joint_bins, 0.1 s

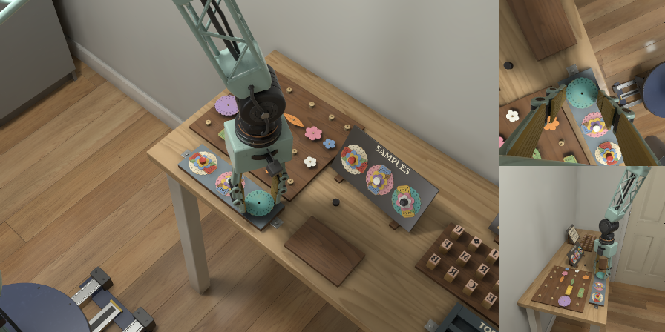R joints 36 50 111 -1 19 86, 620 -424 53, 0 0 -100, -85 52 0, 68. Torso joints 207. Base. Camera 75 -902 1185, 43 40 -81, 67 -74 -1

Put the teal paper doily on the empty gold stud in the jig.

128 128 128 128 127 128 93 128 128 128 128
